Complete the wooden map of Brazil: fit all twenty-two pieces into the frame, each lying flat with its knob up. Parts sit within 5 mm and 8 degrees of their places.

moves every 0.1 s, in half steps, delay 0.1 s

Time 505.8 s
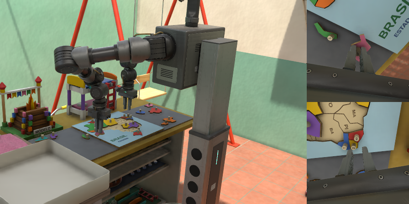C519 R474689767499600500416499554021e516589802 L447690676500600501589500454010e413590638

R534496544501506498500 L572496579500522500500e512512632
R534496544500506500500 L570496579500522500500
R534498544500504500500 L568496580500522500500
R532500544500504500500 L568498580500522500500
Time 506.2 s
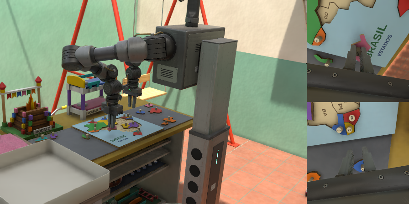C519 R480688776500600500418500557021e523588809 L461689693500600500580500441010e417593664

R532502544500506500500 L570502579500522500500
R532502544500506500500 L570504579500520500500
R532502542500504500500 L568504578500520500500e558508602
R530504541500504500500 L567504576500522500500e558506592
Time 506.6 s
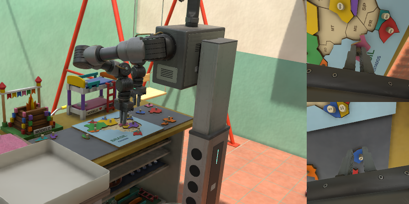C519 R487689785500600500420500559021e530588816 L475689709500600500571500429010e427596686

R526506534500504500500 L556504563500522500500e549504571
R519508524500504500500 L540508544501518498500e536506545
R511514513 L520514524502510499500
R505520505500502500500 L508522510502506501500
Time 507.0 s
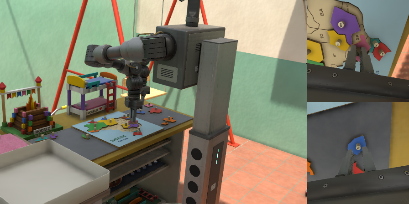C519 R492690792500600500421499562021e535588819 L485690721501600500561499420010e435597697

R500524500 L501528502
R500522500 L500532500
R500516500 L500526500
R500508500 L500514500
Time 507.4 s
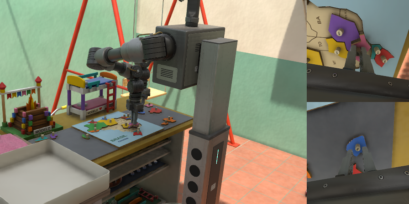C519 R492695792500600500422500562021e535591819 L486696721500600500559500419010e436601697

R501504498
hold
hold
L500500500
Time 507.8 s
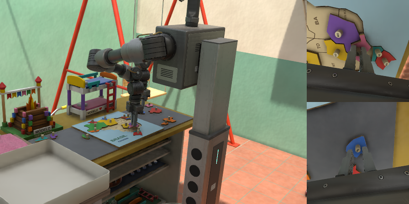C519 R492696792500600500422500562021e535592818 L486697721500600500559500419010e436602696

hold
R500502500
R500504500 L499502498
R500512500 L499506498
R500522500 L500512500
R500526500 L500514500
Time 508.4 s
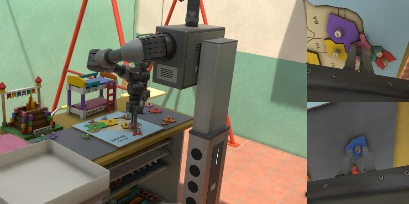C519 R492697792500600500422500562021e535593818 L485698721500600500559500419010e436603696

R500522500 L500512500
R500514500 L500508500
L502504501
hold
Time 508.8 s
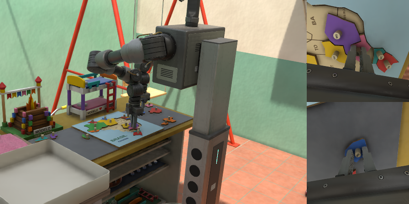C519 R492701792500600500422500562021e534596817 L485700721500600500559500419010e437604696

R500500500
hold
R500500500500500500479 L500500500500500500511
hold
hold
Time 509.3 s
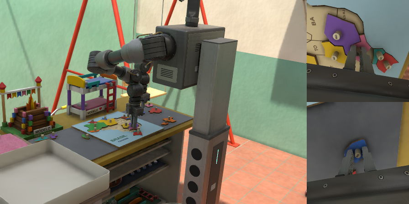C519 R492701792500600500422500562012e534596817 L485700721500600500559500419021e437604696

hold
R502496501 L500498500
R502484501 L501488498
R500472500 L500474500
R499458498501502498500 L498460499
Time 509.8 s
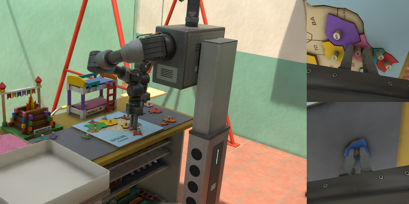C519 R492700792499600500422499562011e535594818 L486699721500600500559500419021e436603696

R499450496501506498500 L494456498
R497456487500518500500 L485462494
R497474479500528500500 L474476489
R492488467500536500500e482498489 L457488482
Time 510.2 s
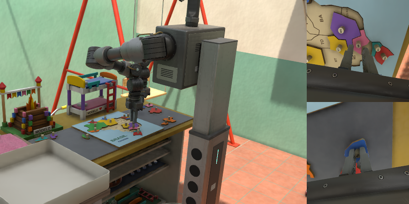C519 R492691790500600500427500568011e535589819 L484691721500600500559500419021e433597695

R489494458500538500500 L444494477498502499500
R488496451500540500500 L436496475
R489496449500538500500 L437496473e461478446
R490498452500538500500 L437498473500502500500
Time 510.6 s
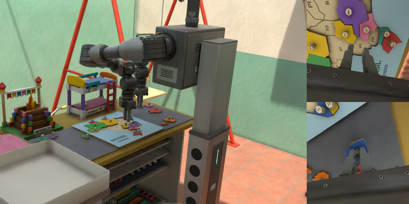C519 R490690782500600500448500585011e530591815 L472690716501600500559499419021e426594685

R492498452500538500500 L438496475
R490498452500540500500 L436498475
R488496451500540500500 L438498475
R488496451500540500500 L436498475500502500500
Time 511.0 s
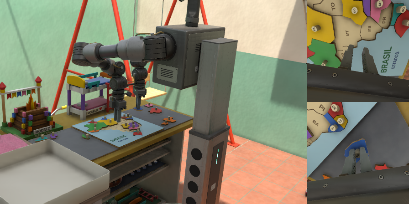C519 R488689772500600501473499596011e525594810 L460689711501600500558499418021e419591673

R488498451500538500500e470502471 L436496475
R490498452500538500500e465492468 L436496475
R490498452500538500500e467494468 L438498475
R491498450500540500500e468494466 L436500475500502500500
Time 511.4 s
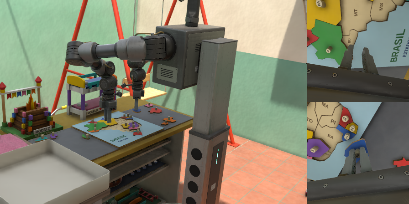C519 R485689762500600501500499600011e519594804 L447689706501600500557499418021e415588662

R490498452500540500500e466492464 L438500475
R488498453500538500500e470496465 L438498475
R488500453500538500500e472504464 L437498473
R490500452500540500500e474502464 L436498475500502500500
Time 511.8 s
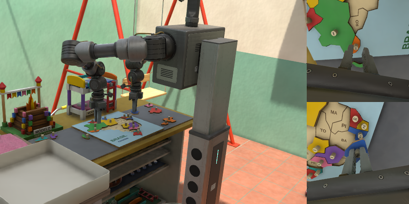C519 R483688753500600501527499596011e512593797 L434689700501600500556499417021e413585653

R490500452500540500500e471494461 L438500475
R490500452500540500500 L438500475
R490500454500538500500 L438502475
R490500452500538500500e477502461 L436500475502502501500
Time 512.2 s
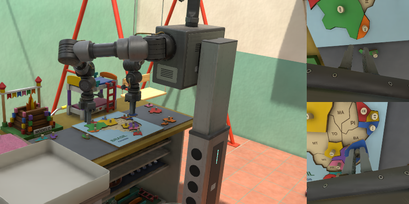C519 R481689743501600501553499585011e507594789 L421689695501600500555499417021e412584646

R488502451500540500500e475494456 L438500475
R488502451500540500500e476498456 L436500475499502502500
R490502452500538500500 L438502475
R490502452500538500500 L438502475e499492489
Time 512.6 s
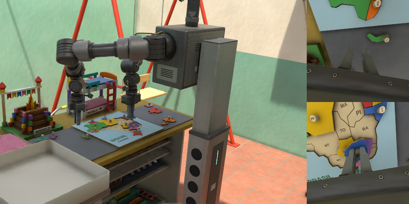C519 R479689733501600500574499567011e503594780 L408689690501600500554500416021e412583641

R490502452500540500500 L436502475500502500500
R490502452500538500500 L436502475
R488502451500538500500 L438504475
R490502452500538500500e487504457 L438504475
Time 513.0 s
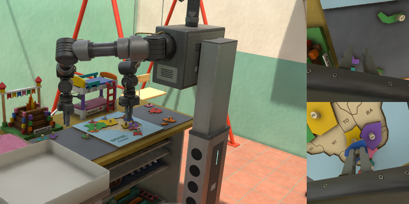C519 R477689723501600500589499545011e500597772 L395689685501600500553499415021e412582640

R490502454500540500500e485494457 L440504476500502500500
R491502464499536502500e488496466 L451502481
R495504474500532500500 L466504487
R498512485500520500500 L481510493
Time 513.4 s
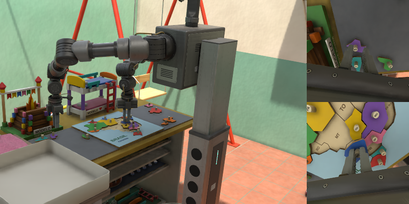C519 R475690715501600500598499520011e498597764 L384690680501600500553499415021e412583641

R500520494500510500500 L492518498499500502500
R500528500 L498522499
R500530500 L500522500
R500524500 L500516500
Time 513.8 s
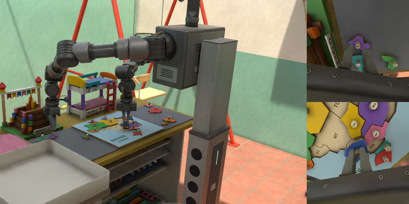C519 R474694713501600500599499513011e499601762 L383694680501600500552499415021e412586642

R500514500 L500508500
hold
hold
L500500500
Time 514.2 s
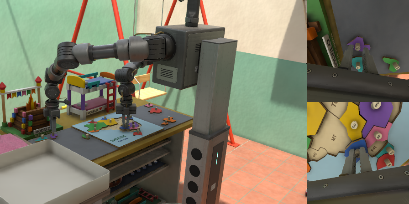C519 R474697713501600500599499513011e499602762 L383696680501600500553500415021e412587642

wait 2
R500502500 L502504501
R500504500 L500508500
R502510501 L500516500
R502514501 L500524500
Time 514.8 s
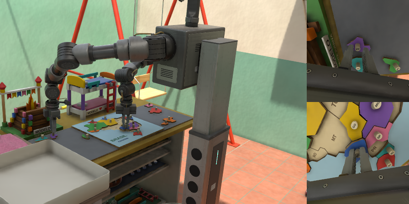C519 R474698713501600500599499513011e499603762 L382697680501600500553500415021e413588643

R500514500 L500526500
R500510500 L500520500
hold
hold
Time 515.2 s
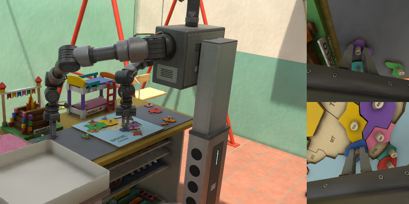C519 R474700713501600500599499513011e500604761 L383702680501600500553499415021e413591644

hold
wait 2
R500500500500502500510 L500500500500500500479
hold
R500500500500500500500
